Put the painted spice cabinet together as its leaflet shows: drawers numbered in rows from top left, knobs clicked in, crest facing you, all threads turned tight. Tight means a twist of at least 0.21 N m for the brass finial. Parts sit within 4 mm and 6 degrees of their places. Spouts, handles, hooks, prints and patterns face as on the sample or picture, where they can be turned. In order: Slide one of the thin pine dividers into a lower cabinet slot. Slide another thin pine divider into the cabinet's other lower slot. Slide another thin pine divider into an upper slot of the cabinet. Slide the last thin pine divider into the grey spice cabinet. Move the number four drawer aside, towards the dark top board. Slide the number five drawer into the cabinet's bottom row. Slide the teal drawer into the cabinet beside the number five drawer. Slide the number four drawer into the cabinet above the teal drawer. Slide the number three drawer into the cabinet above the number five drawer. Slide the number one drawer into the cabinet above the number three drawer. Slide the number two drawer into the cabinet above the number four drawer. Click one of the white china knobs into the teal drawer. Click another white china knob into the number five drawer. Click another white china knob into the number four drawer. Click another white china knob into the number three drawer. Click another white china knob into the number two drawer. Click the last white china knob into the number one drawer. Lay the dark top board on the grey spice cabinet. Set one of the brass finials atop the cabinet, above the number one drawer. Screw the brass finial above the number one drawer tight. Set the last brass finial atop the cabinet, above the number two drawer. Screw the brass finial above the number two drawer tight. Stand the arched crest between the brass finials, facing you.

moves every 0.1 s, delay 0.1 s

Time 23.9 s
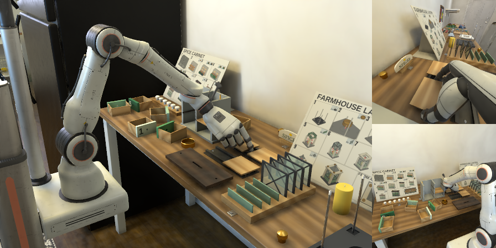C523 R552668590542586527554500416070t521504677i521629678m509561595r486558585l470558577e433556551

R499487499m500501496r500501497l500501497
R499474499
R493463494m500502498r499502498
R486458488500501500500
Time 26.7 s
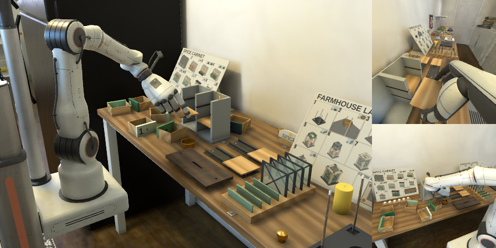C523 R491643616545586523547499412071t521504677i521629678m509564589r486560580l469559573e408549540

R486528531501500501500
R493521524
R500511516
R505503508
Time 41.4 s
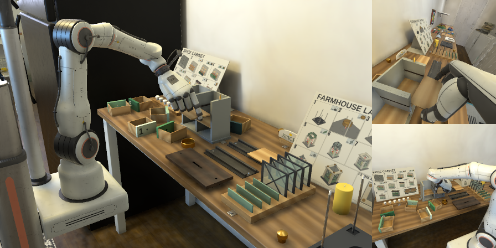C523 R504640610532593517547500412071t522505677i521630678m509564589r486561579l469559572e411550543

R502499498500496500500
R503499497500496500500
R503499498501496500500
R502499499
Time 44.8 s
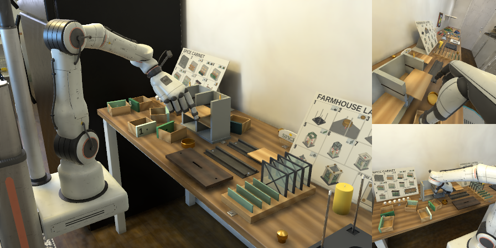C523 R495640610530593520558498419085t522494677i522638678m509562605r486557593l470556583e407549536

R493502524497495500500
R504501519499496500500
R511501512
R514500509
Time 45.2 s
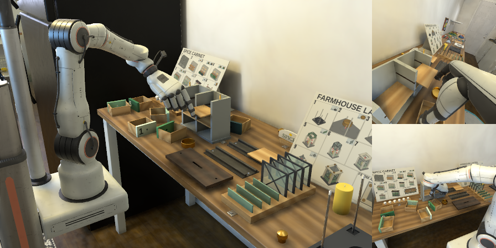C523 R493641619530594518564495423085t522494677i522638678m509562605r486557594l470556584e409549541

R515499509
R515499509
R515500508500500500500
R513499507
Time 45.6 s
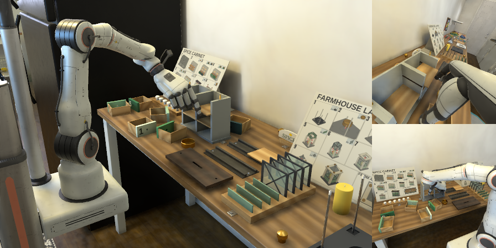C523 R500642624529594518564495423085t522494677i522638678m509562605r486557594l470556584e412550547

R510499505
R506499503
hold
hold
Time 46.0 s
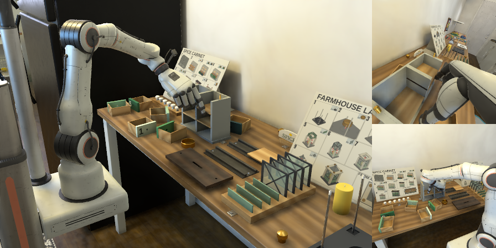C523 R504642626529594518564495423085t522494677i521638678m509562605r486557594l470556584e414551550

hold
R491499491
R485501482
R495504469502501499500
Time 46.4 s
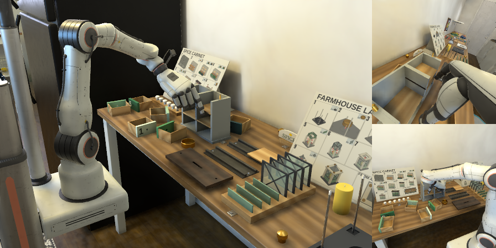C523 R501642624529594518564495423085t522494677i522638678m509562605r486557594l470556584e413551549

R512509459503502498500
R521510455503503498500
R523509455502503498500
R524507454502502498500
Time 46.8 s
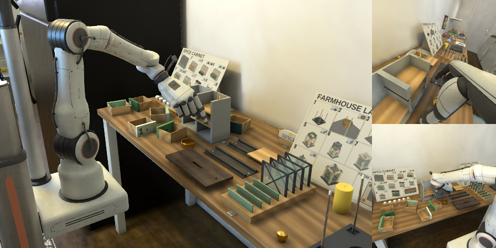C523 R507645607532592521562497421085t522494677i522638678m509562605r486557594l470556584e409549539

R523505453502502498500
R523501454501503498500
R524498455501503498500
R528499457501503498500
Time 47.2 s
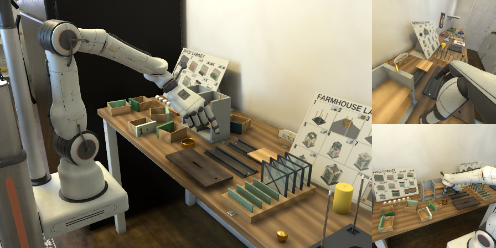C523 R517647587534591523560498420085t522494677i522638678m509562605r486557594l470556584e404549531

R533501461501503498500
R540505468501502497500
R543507473501502497500
R545509478501503498500
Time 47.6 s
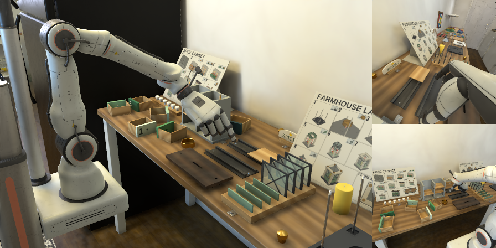C523 R532649572537589526558499419085t522494677i522638678m509562605r486557594l470556584e404549532

R548510482501503497500
R549512484501503497500
R548512485501502497500
R547511486501502497500
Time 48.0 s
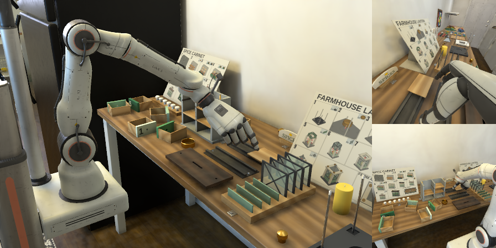C523 R550653565539588526556500417085t522494677i522638678m509562605r486557594l470556584e418550538

R545511487501502497500
R527507492501502498500
R509501497
hold
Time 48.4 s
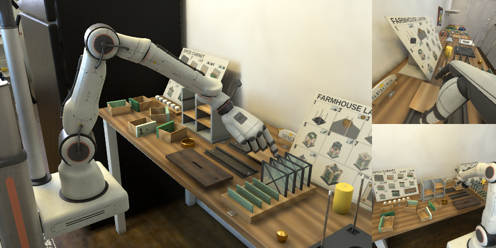C523 R567658560541587527554501416084t522494677i522638678m509562605r486557594l470556584e433554541

hold
R501508500
R503515501
R504516501
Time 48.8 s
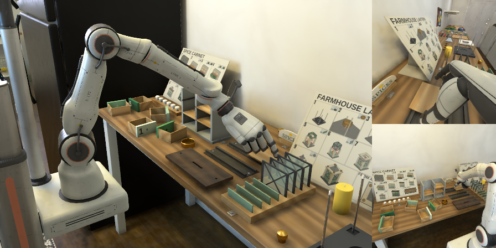C523 R568660560542587527554500416084t522494677i522638678m509562605r486557594l470556584e433554541

R503511501
R501510501
R501510501
R502509501
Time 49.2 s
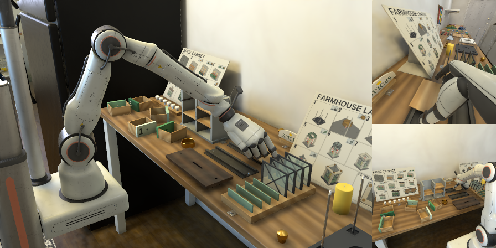C523 R569665561542587527554500416084t522494677i522638678m509562605r486557594l470556584e438556543

R502508501
R500505501
R499501500
hold
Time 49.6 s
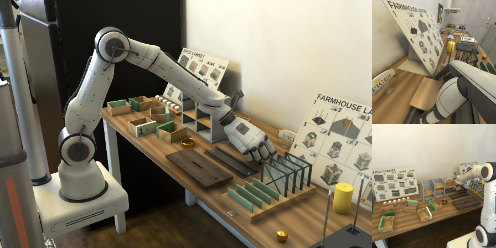C523 R570669561542587527554500416084t522494677i522638678m509562605r486557594l470556584e440557544

hold
Rt500505500i500495500
Rt500510500i500490500
Rt500511500i500489500
Rt500501500i500499500
Rt500506501i500494501m500500498r500501497l501500498
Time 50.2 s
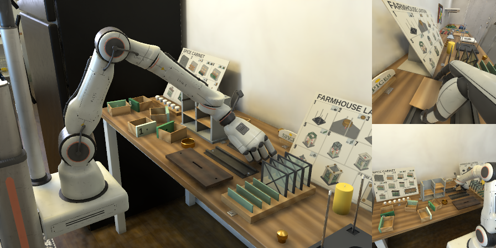C523 R570669561542587527554500416072t522502677i522630678m509562605r486557594l470556584e440557544

Rt500514501i500486501m500499495r500500496l501501496
Rt500519501i500482501r500500496
Rm500500495r500500496l501501496
Rt501518500i501482500m500500495r500500496l501501497
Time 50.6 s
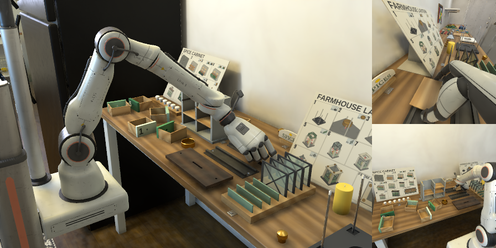C523 R570669561542587527554500416070t521504677i521628679m509561601r486557590l470556581e440557544

Rr500500496l500501497
Rm500500496r500501496l500501497
Rm500500496r500501496l500501497
hold
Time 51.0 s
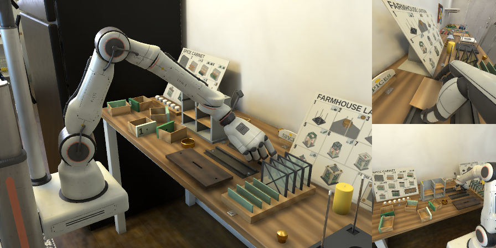C523 R570669561542587527554500416070t522503677i521628678m509561596r486557585l470558577e440557544

R499492499m500501496r499501497l500501497
R500481499
R491476499
R475480499500501500500m500502498r500502498l500500499
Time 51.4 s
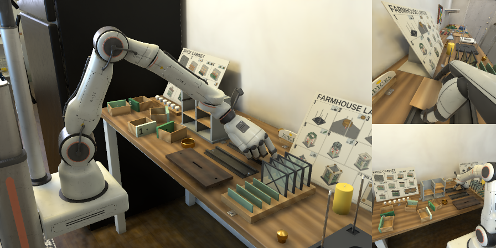C523 R570665561542587527554500416070t522503677i521628678m509562591r486558581l469559573e438556543

R462486499
R454492499500501500500
R448496499
R448498499500501501500
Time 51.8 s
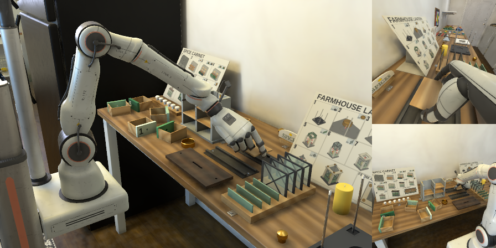C523 R558659561543586526553500415071t522503677i521628678m509564589r486560580l469559572e424551539

R449497503500501501500
R451496509500501501500
R452495516499501501500
R454494522
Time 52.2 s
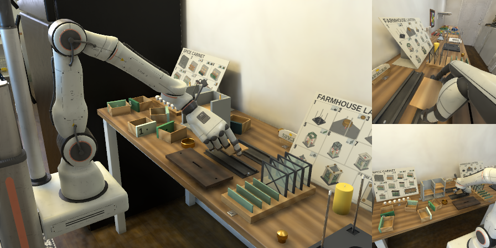C523 R536657562544586525551499414071t522503677i521628678m509564589r486560580l469559572e407549533

R459493529500500502500
R465492534501500502500
R469491538501500502500
R472490542
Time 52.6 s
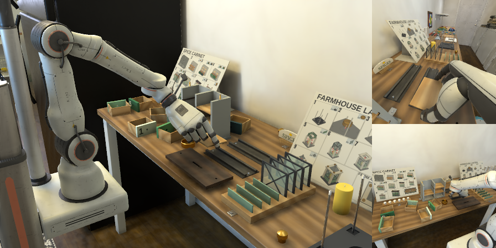C523 R516654574545586524549498413071t522503677i521628678m509564589r486560580l469559572e399549528

R474491543
R475491544
R475490544501500501500
R475490544
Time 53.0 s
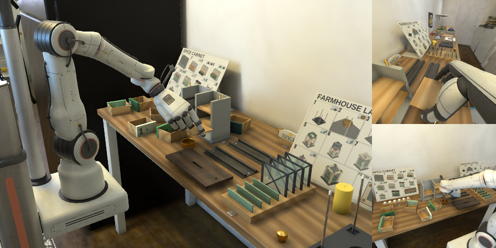C523 R504649593545586523549499413071t522503677i521628678m509564589r486560580l469559572e403549529

R475490544
R475490544
R476490543
R476490544501500501500t499518501r499501499
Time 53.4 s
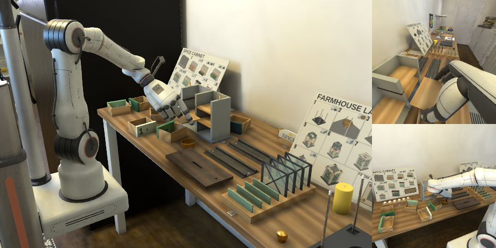C523 R493645612545586523548499412071t522503677i521628678m509564589r486560580l469559572e407549538

R481491538
R489493531
R497496521
R504498512
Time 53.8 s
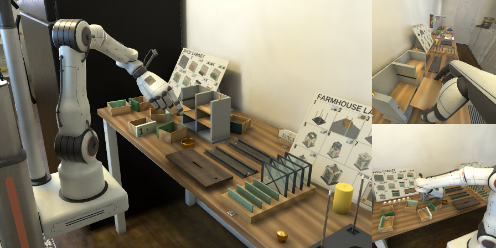C523 R485641628544587523547499412072t520503677i521628678m509564589r485561579l469559572e409550548

R506499505t501519500r500501500
R504499501
hold
hold
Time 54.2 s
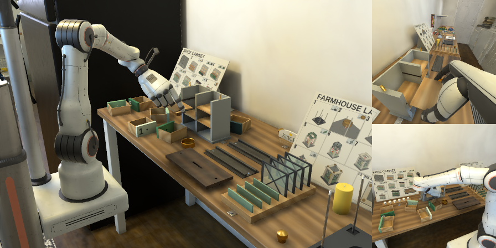C523 R486641632544587523548500412071t520504677i521628678m509564589r486561579l469559572e410551551

hold
R501499500501500499500
R501499500501501499500
R502499500t502518501
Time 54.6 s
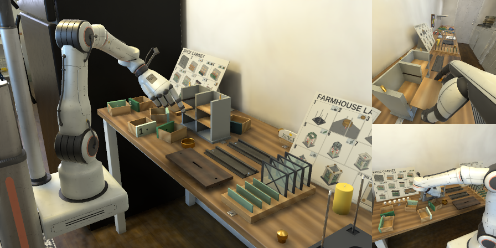C523 R486641632545586524547500412071t520504677i521628678m509564589r486561579l469559572e410551551

R502499501501501499500
R503499501
R503499501
R503499501
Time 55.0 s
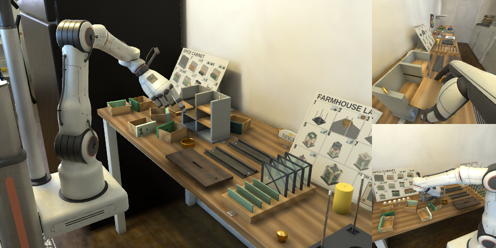C523 R488641633546586524546500411071t521503677i521628678m509564589r486561579l469559572e411551552

R503499501
R503499502
R502499502
R502499502t506518501
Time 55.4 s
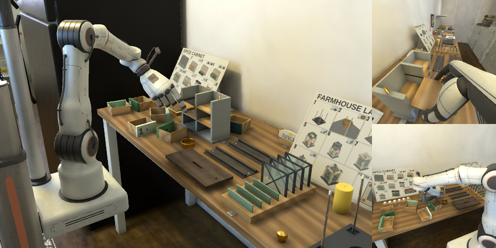C523 R488641633546586524546500411071t518504677i521628678m509564589r486561579l469559572e411551553

R502499502
R502500501500498500500
R503500499500497500500
R504499497500496500500
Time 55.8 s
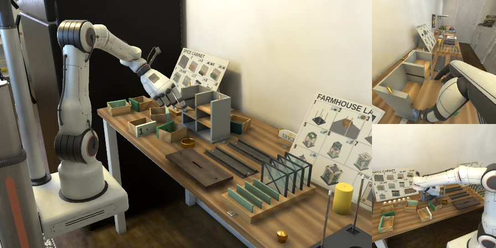C523 R489641634545586525548500413071t522504677i521628678m509564589r486561579l469559572e411551553

R504499497500496500500
hold
hold
hold
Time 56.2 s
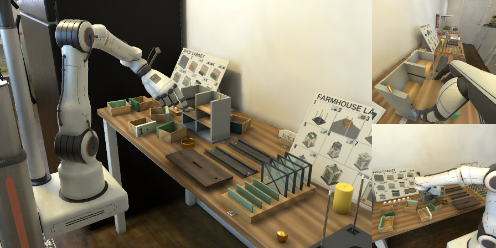C523 R490641634544586527552500415072t522503677i521628678m509564589r486561579l469559572e411551551

R498499497
R495499495
R492499493t501518500i501483501
R492499494
hold
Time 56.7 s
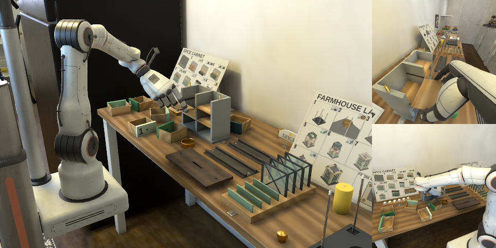C523 R488641632544586527552500415072t523503677i521628678m509564589r486561579l469559572e410550549

R499500498t499517500
hold
hold
R500498500502502498500
